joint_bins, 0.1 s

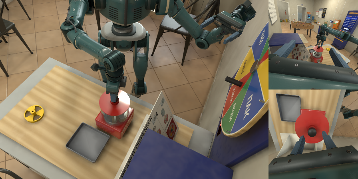R joints 95 5 -77 47 -95 104 144, 588 -57 296, -1 0 -100, -98 21 1, 55. L joints 41 45 25 102 -73 89 -28, 445 344 512, 56 -82 -7, -83 -56 -8, 110. Torso joints 432. Base. Camera 1078 -46 1037, -56 8 -82, 5 100 6

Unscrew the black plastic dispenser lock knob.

126 129 128 129 127 127 128 129 128 128 128 128 128 128 128 255 128 128 128 128
